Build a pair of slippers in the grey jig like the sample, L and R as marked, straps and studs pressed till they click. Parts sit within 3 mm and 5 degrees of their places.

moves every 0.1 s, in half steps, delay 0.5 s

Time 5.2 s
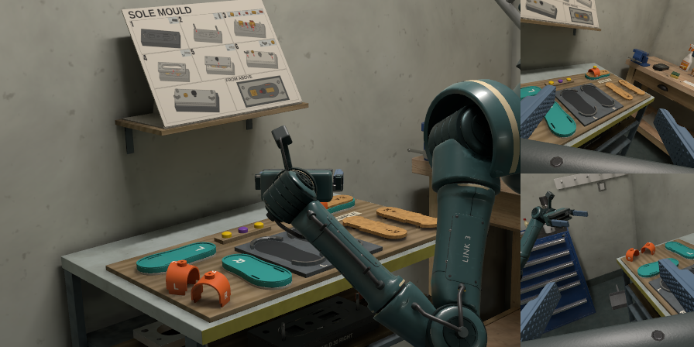C514 R604585662408516463462496592110e694636660 L515592596514511598599501486110e559634519

hold
B504501502
B514504507
B527508514
B540513520
B549516525
B556518529
B559519531
B559519531
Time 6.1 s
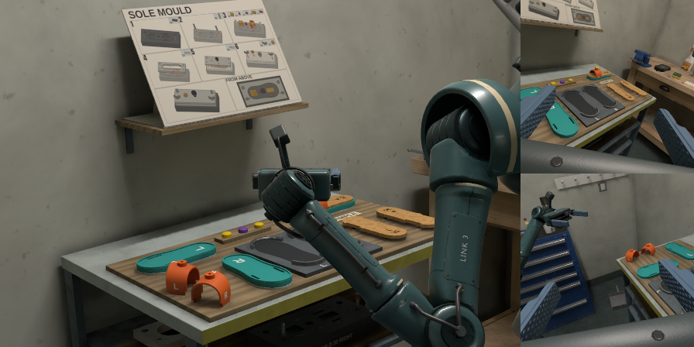C514 R600585664409516462461495592110e692636662 L512591596513511599599501487110e558634520

B555518528
B549516525
B538512520
B527508514
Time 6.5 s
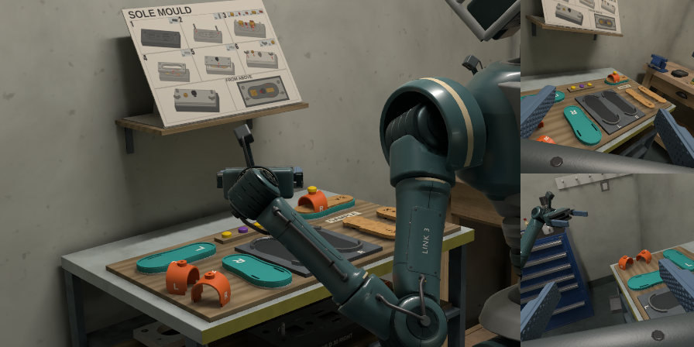C514 R581585675412516456455496589110e671636680 L497592602506511599600501494110e548634530

B513504507
hold
hold
hold
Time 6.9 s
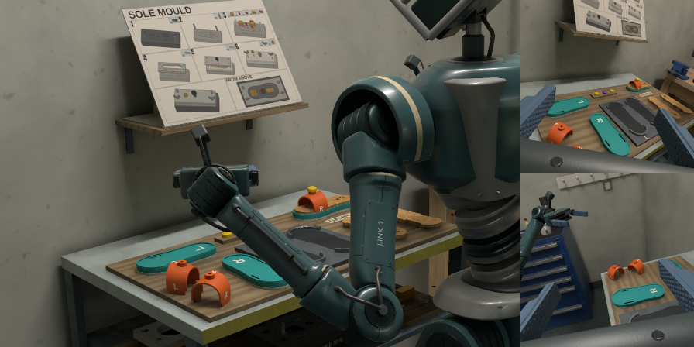C514 R552586689416516448447496585110e644636700 L475592608497511599600501503110e534634540

hold
hold
hold
R505508507506496499466 L489502507499498507478
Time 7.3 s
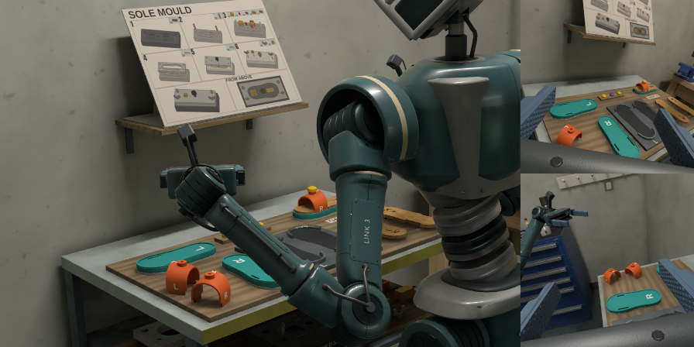C514 R546585691417516446445496583110e635636706 L471592609495511599600501505110e530634543

R509518515513490497500 L475504516499494517500
R519532528522480495500 L451508530496486533500
R527548540533470494500 L431510542495480547500
R536562554543462494500 L416508550492476561500
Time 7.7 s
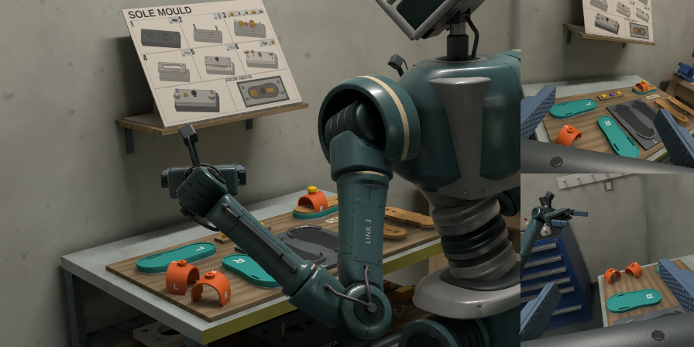C514 R546585691417516447445496584110e636636706 L472592609495511599600501505110e530634542

R541570564550456492500 L409506555490474569500
R544572569552454490500e523438557 L416500556485474573500
R545572572554452490500e539420563 L422494555481474575500
R548574574554454490500e540414555 L432486553479476573500
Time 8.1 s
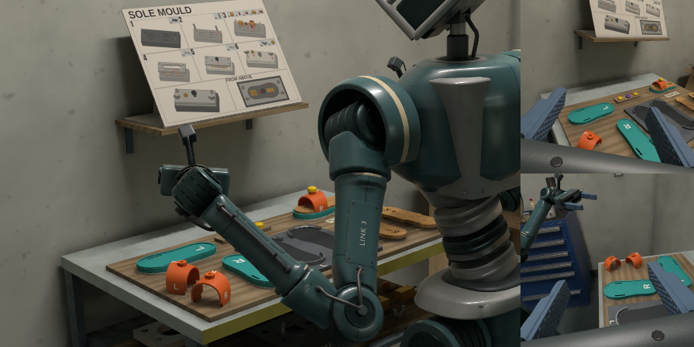C514 R549591695424525441436487576082e637634708 L464593613486510599598519511088e527635545

R545574575554454490500e533420545 L441480550479478573500
R544574576554454490500e527426537 L453474549478478575500
R544574576553454491500e523432529 L460470550477478574500
R545578578553454491500e522442520 L467464550475478572500
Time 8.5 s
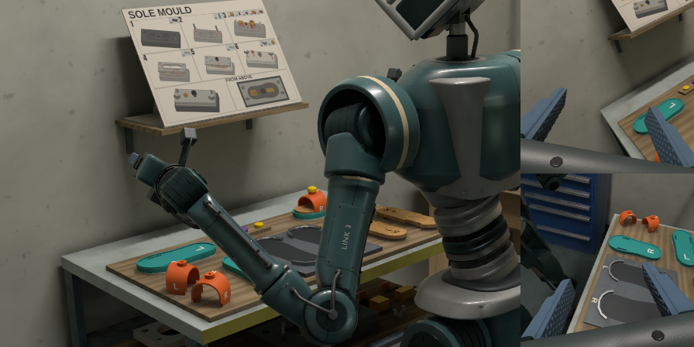C514 R557604707444549433417471548076e640625718 L448593623467507594578559523088e519639553

R543580578553454491500e515466510 L477460548475478572500
R539580575550456492500e512488502 L485456547477478574500
R536578573549458493500 L492452548477478574500
R531572564543462494500 L504450547476480571500
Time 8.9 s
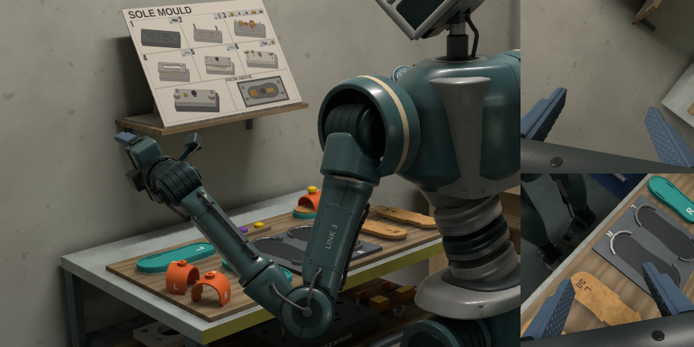C514 R568622725474580447405468498076e647608728 L434588636449496586525595519088e512640560

R526562554536468493500 L511446547476480571500
R519546541527478496500 L519446546478478572500
R511528524515488497500 L526446547481478572500
R505512509508494499500 L535448546481478572500
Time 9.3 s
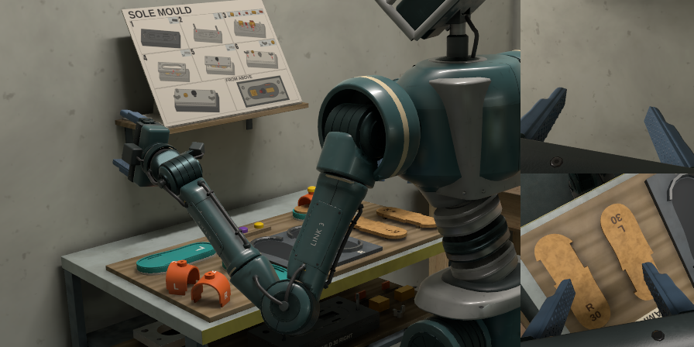C514 R577639741493597475411483458076e651600731 L429579646441481579470596501088e505639566

L542446547481478575500
L550450546484478574500
L556454545485478573500
L565458544488478572500
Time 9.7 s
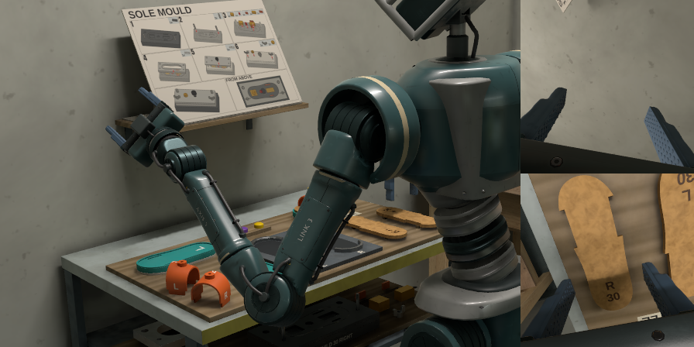C514 R582650752500600497422498438076e654600730 L432568656444463574428566478088e499638571

L572458545488478575500
L577466544491480575500
L581472542491480575500
L588480540495480576500
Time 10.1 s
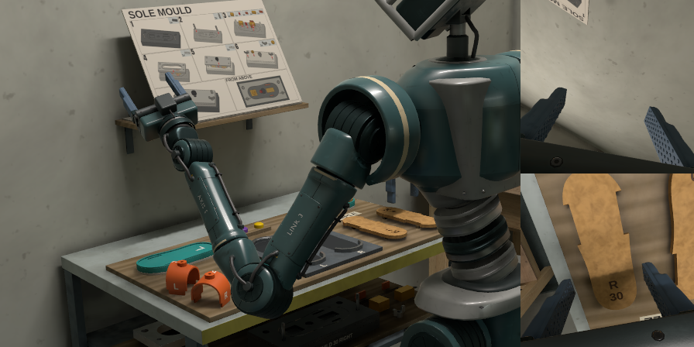C514 R582651752500600500423500436076e654600729 L441557666457444571411517458088e494636577

L591486537500482577500
L594496537501482575500
L595502535501482575500
L596512534505484576500
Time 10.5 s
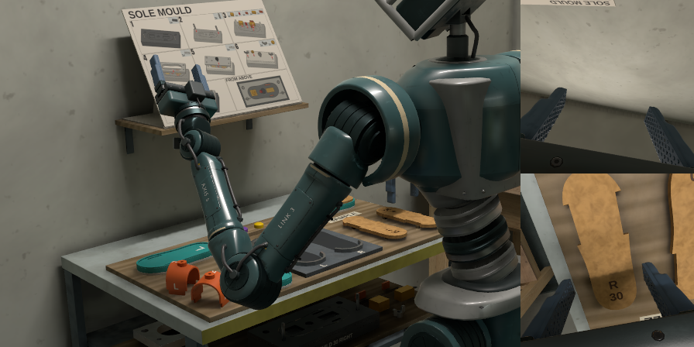C514 R582651752500600500423500437076e654600729 L457548676479432570424466444088e489633582

L594520530507488577500
L594532527510490577500
L592540523513492577500
L589548520511492576500
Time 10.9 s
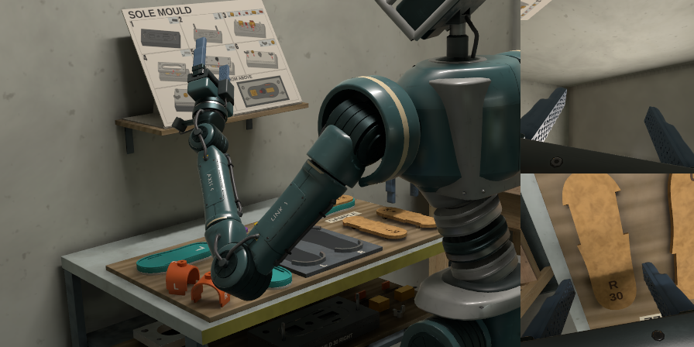C514 R582651752500600500423500437076e654600729 L476546684508429570464433435088e485631586

L586556518511494576500
L580566513515498577500
L572576509518504576500
L565584506518508576500
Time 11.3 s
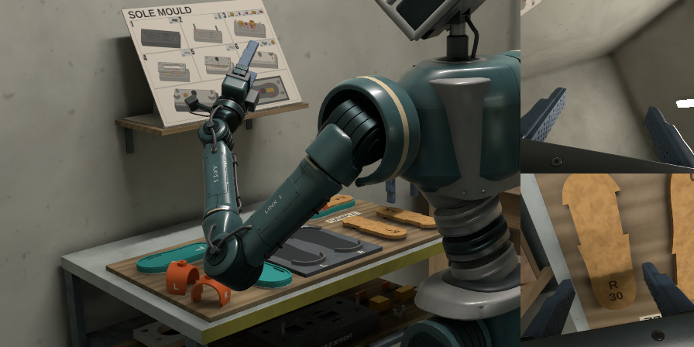C514 R582651752500600500423500437076e654600729 L497551690540438568512430429088e482627590

L560588502518508576500
L547594499519510575500
L538598494519514575500
L523604490518520573500
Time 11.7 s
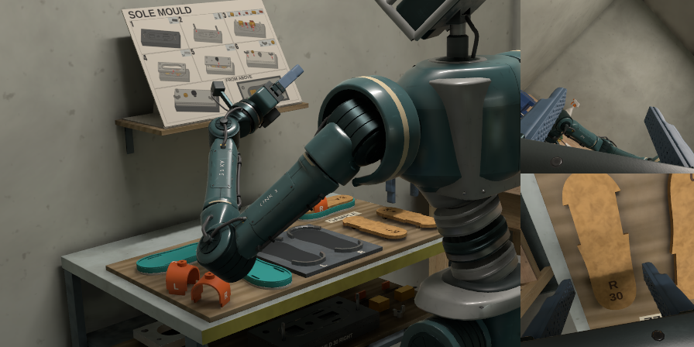C514 R582651752500600500423500437076e654600729 L513561694563457565545452425088e479624593

L511606486516524572500
L501608483516524572500
L495606481516526572500
L480606477513532570500
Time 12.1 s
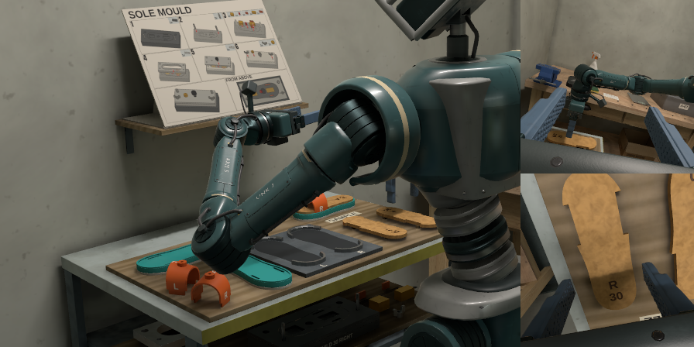C514 R582651752500600500423500437076e654600729 L527582695582494557557499418088e477621596

L466602472509536569500
L451600468506538569500
L441596465504540568500
L430588462501542565500
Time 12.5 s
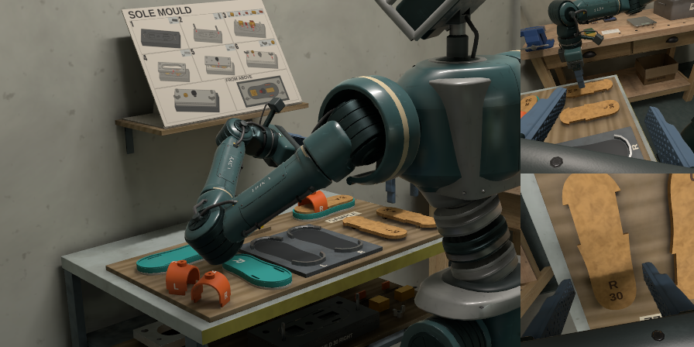C514 R582651752500600500423500437076e654600729 L530606692583533545533536413088e474617598

L422582460497544564500
L410570458493544563500
L401558457487544561500
L406546458485542554500
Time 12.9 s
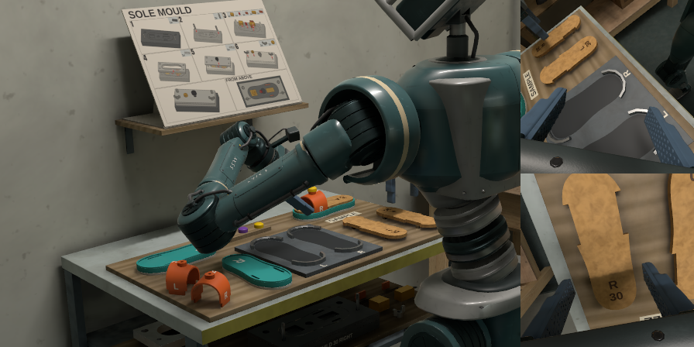C514 R582651752500600500423500437076e654600729 L522628687565569530487549414088e471613599

L416538464487536548500
L439528474491526534500
L464516484494516521500
L483508492
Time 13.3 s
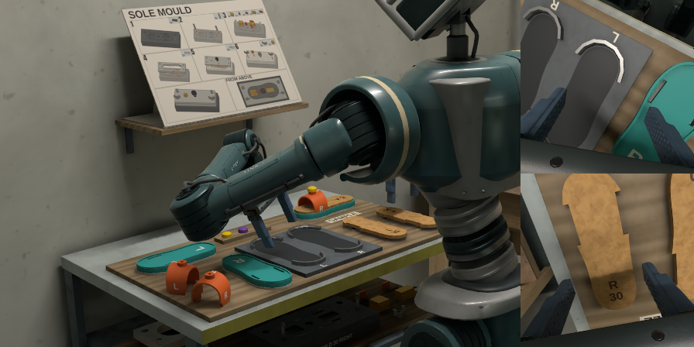C514 R582651752500600500423500437076e654600729 L504645679532594512441530425088e468607599

L496502499500502503500
hold
hold
hold
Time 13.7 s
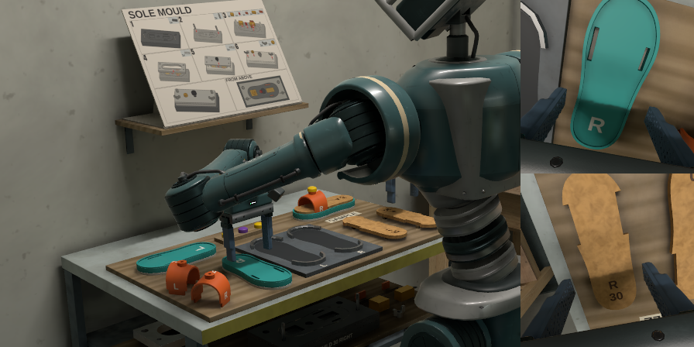C514 R582651752500600500423500437076e654600729 L490652673504600501421504439088e466603599

hold
L503500500
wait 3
L504506508502502501500
L507514513
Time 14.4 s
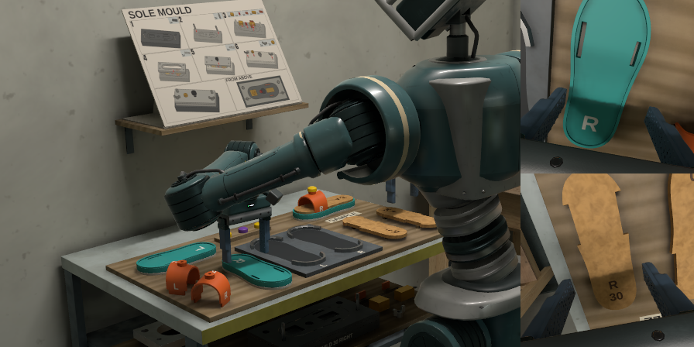C514 R582651752500600500423500437076e654600729 L487653672500600500419500441088e466602599

L507530513502502501500
L502540510
L501536506
L502524501502500501500
L500512500
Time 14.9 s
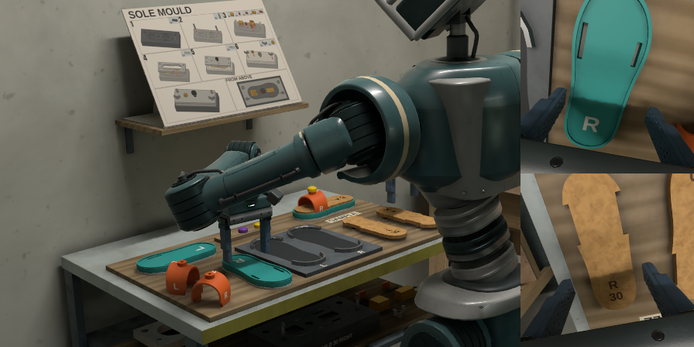C514 R582651752500600500423500437076e654600729 L488653672499600500419500442088e466603599

hold
hold
hold
L501500498500500500476
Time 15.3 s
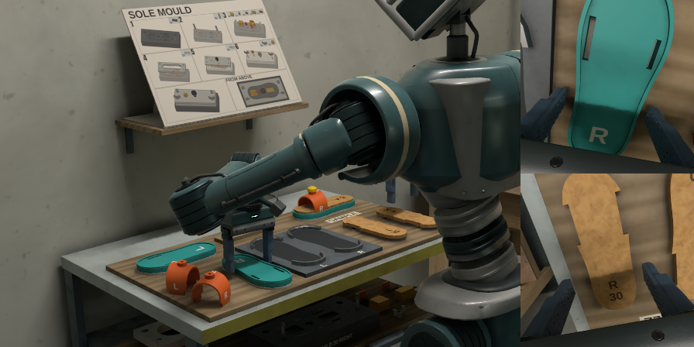C514 R582651752500600500423500437076e654600729 L489660675499600501418500442088e468606601

hold
hold
hold
hold
hold
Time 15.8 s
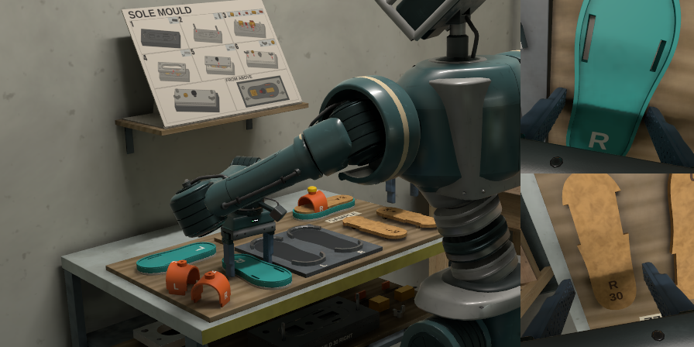C514 R582651752500600500423500437076e654600729 L489662675498600502418500442088e468606601

hold
hold
L502492501
L503476503500500500490
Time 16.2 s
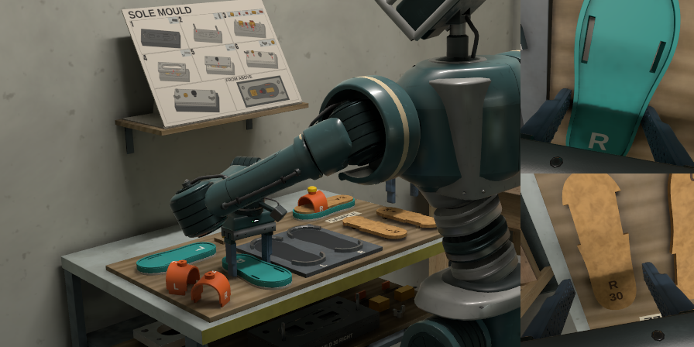C514 R582651752500600500423500437076e654600729 L489662674498600501418500442074e468606601

L508460509500492500500
L519452515500480500500
L526458521500462500500
L528474523501440498500
L530488524501424498500
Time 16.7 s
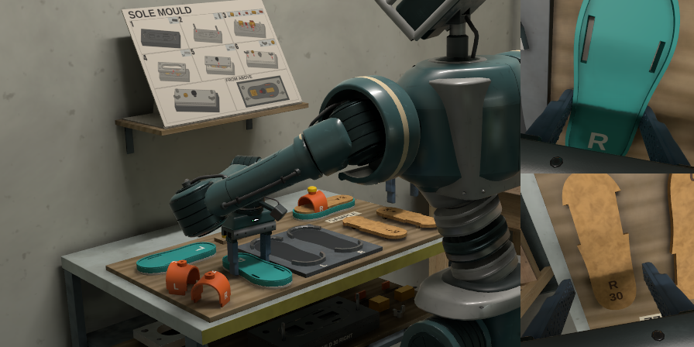C514 R582651752500600500423500437076e654600729 L489661674498600501418500442071e468606601

L534494528503420500500
L539498531502420501500
L542500534502418501500e523514542
L541500533503420500500e519504541
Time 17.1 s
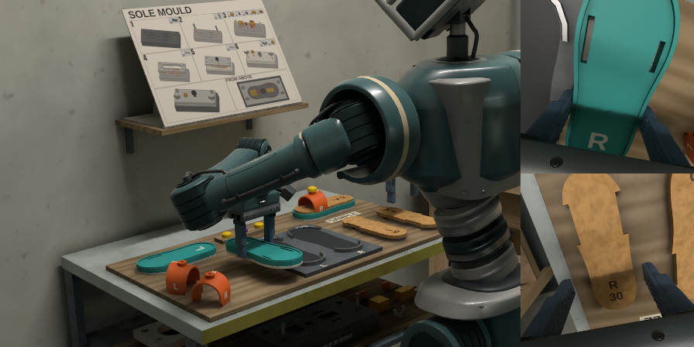C514 R582651752500600500423500437076e654600729 L493652678499600501432500427071e468604605

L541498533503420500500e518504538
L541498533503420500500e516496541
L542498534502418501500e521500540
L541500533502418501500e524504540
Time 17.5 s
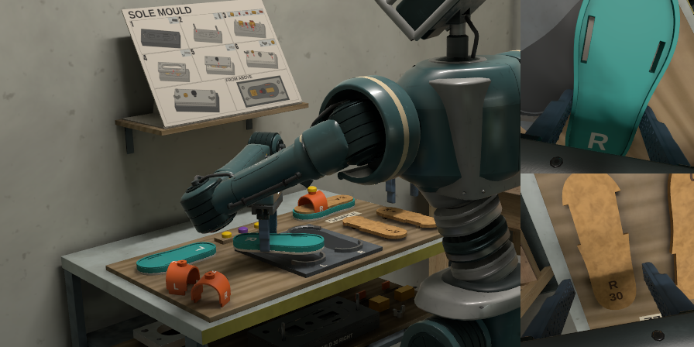C514 R582651752500600500423500437076e654600729 L501651684500600501485501401071e471608612

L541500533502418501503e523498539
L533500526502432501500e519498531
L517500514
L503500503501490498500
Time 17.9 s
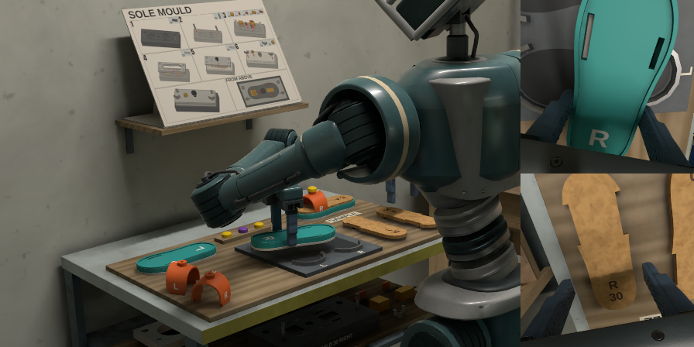C514 R582651752500600500423500437076e654600729 L510651691500600502543502410070e475609621

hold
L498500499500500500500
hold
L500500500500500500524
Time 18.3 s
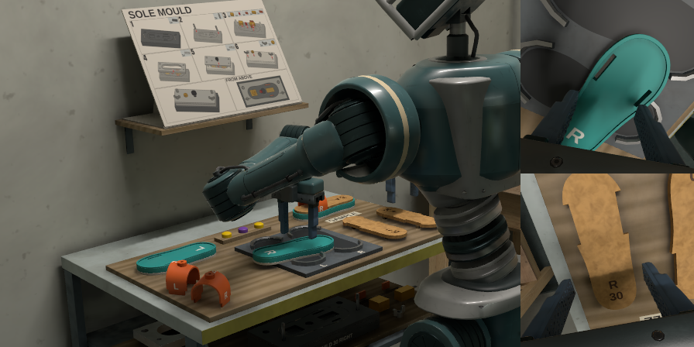C514 R582651752500600500423500437076e654600729 L517650696500600502582501443064e480608629

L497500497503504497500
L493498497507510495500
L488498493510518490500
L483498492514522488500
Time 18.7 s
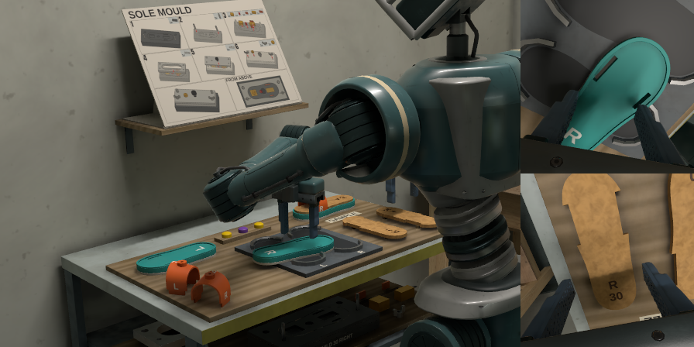C514 R582651752500600500423500437076e654600729 L517650696500600503583501444064e481609629

L482498491516526487500
L482496491517526485500
L483496489515526484500
L484496487514528483500
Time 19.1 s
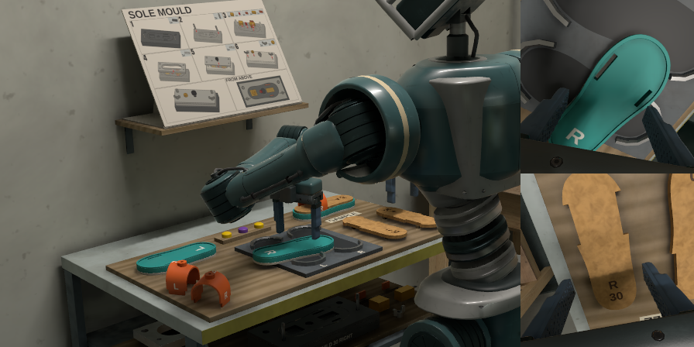C514 R582651752500600500423500437076e654600729 L516650696503600506580501440087e480609628

L484496487512528482500
L483496489512526482500
L485496490510522485500
L489496491507518488500
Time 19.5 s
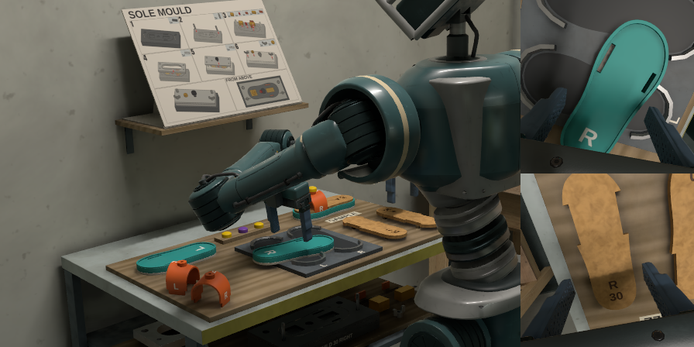C514 R582651752500600500423500437076e654600729 L513649694515598516567502426088e475609618

L494498495503510493500
L497500497503504497500
L500500500
hold
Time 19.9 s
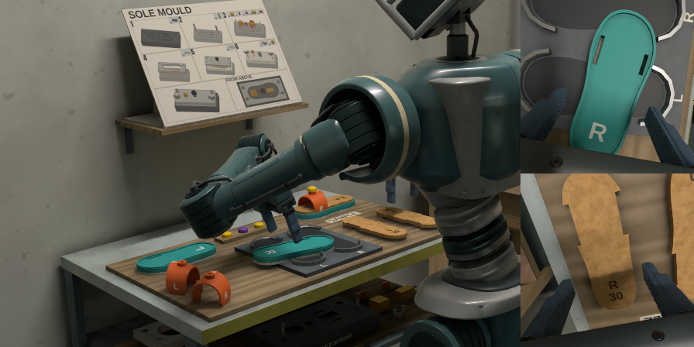C514 R582651752500600500423500437076e654600729 L509648692530593521552502414088e471609609

hold
L503508500
L507518501498500499500
L509530502
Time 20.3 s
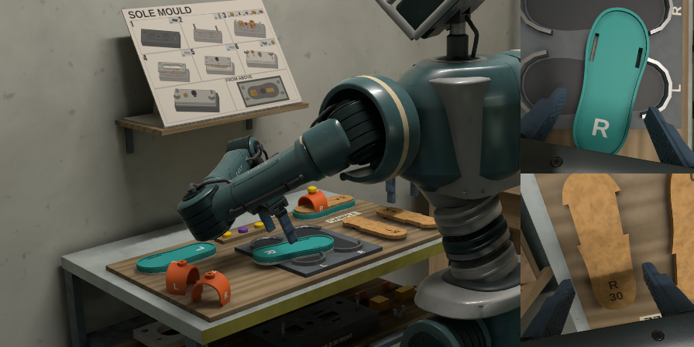C514 R582651752500600500423500437076e654600729 L508648690536591521546503411088e471609606

L510542503
L510540503
L507528503
L504514501
hold
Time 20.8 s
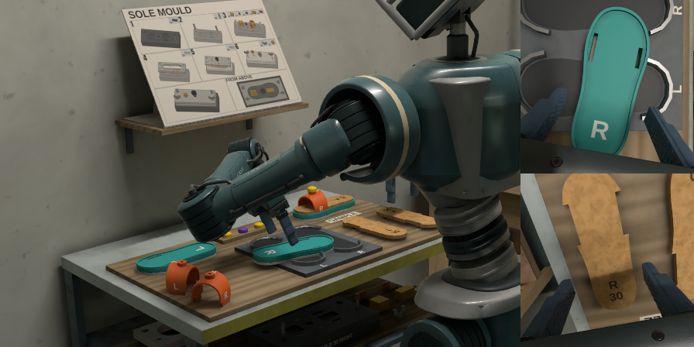C514 R582651752500600500423500437076e654600729 L508649691536591521546502411088e471610606

L500500500
hold
hold
hold
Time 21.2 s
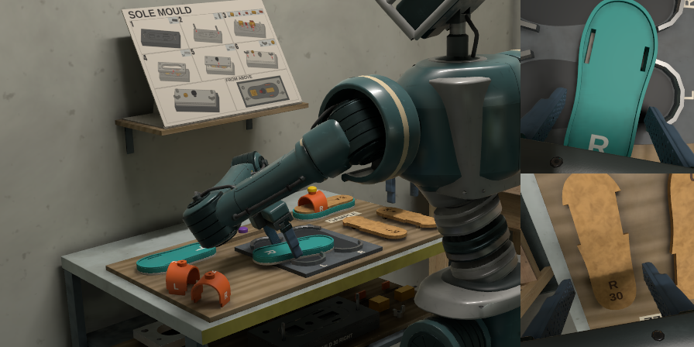C514 R582651752500600500423500437076e654600729 L510657692536591521546502411088e473613606

hold
L499498502
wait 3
L500500500500500500476
hold
hold
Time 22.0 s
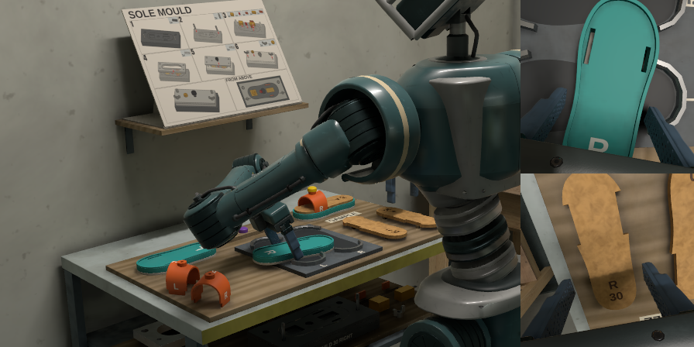C514 R582651752500600500423500437076e654600729 L510658692536591521546502411088e473613606

hold
hold
hold
L500496500
L502484501500500500492
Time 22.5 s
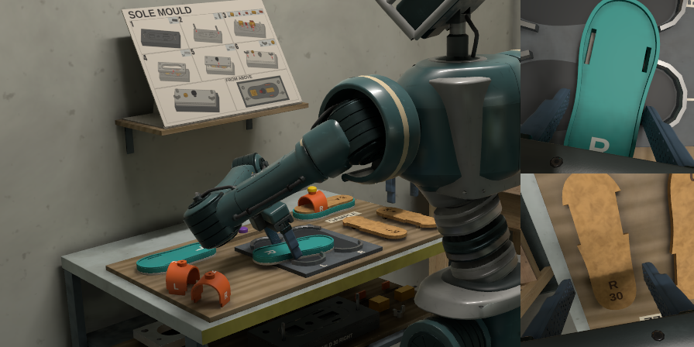C514 R582651752500600500423500437076e654600729 L510657692536591521546502411076e473613606

L505470504501494498500
L513466513501476498500
L522472520500456500500
L530484529500438500500
L535494533500428500500
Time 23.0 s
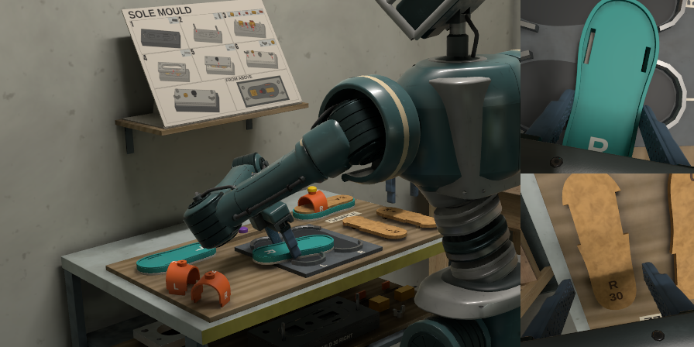C514 R582651752500600500423500437076e654600729 L510657692536591520546502411071e473613606

L536498532500424500500e530532527
L538498533502422501500e540536537
L538498533502422501500
L538498533502422501500
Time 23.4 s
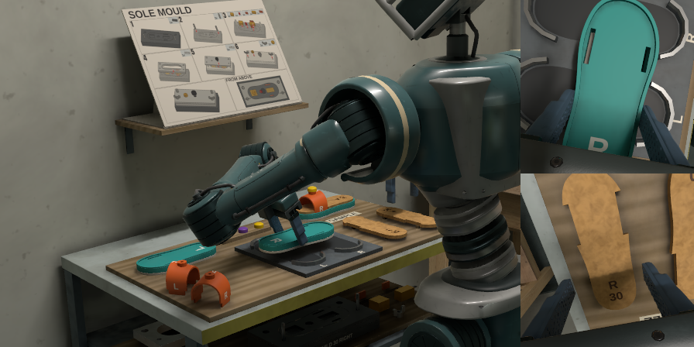C514 R582651752500600500423500437076e654600729 L513651694533591527560501420071e473612607

L536500532500422500500
L534500528500422500500e553510565
L534498525502420501500e538480574
L527496524503426503500e522458574
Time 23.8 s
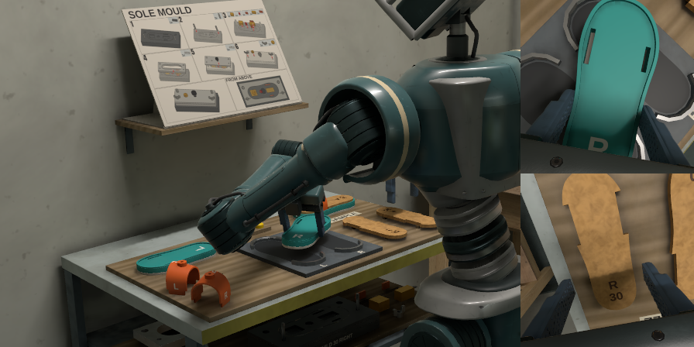C514 R582651752500600500423500437076e654600729 L522650702513590541595500470071e479618613

L519500518503440500500e517458562
L514508511501458498500e513468544
L511516509500478500500e506474528
L508520506e500480516
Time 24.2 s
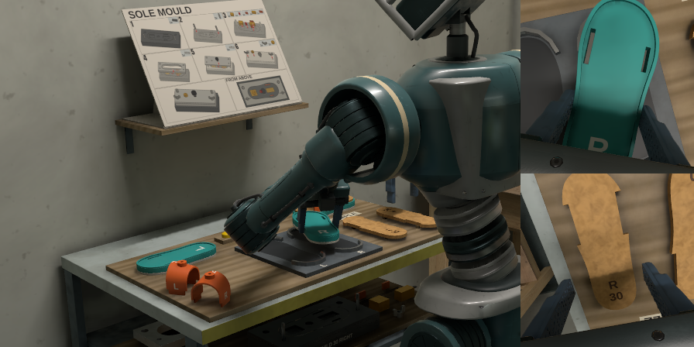C514 R582651752500600500423500437076e654600729 L529650708490591541596499526071e490623626

Le498490506
L502504501501500498500
hold
hold
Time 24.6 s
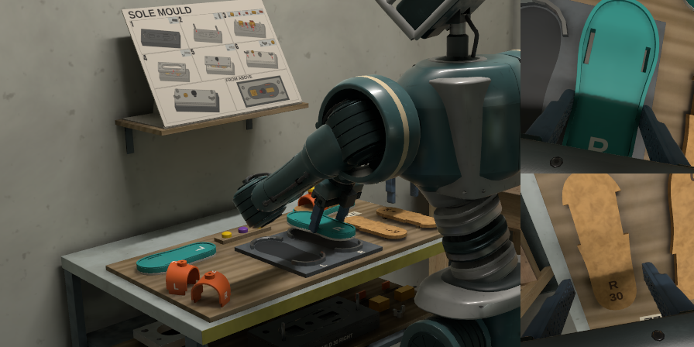C514 R582651752500600500423500437076e654600729 L534651711476591535580498559071e494615639

R497510500 L504500495500500497500e494494501
R496524499503500500500 L505502494499500494500e490490500
R496538499 L504504495e492490501
R497546500 L501504498e495490503
